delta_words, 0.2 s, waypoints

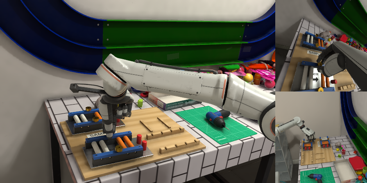R -69 463 781, 0 100 0, -4 0 100, 11, tips 18 50 176, 34 81 177, 8 85 178, -14 61 79, -31 60 72. Camera 539, 2 37 93, 100 -7 0

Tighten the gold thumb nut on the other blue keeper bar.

R right 1 away 1 tipaway 0 close 11t500499500i500501500m499500500r499500500l501500500
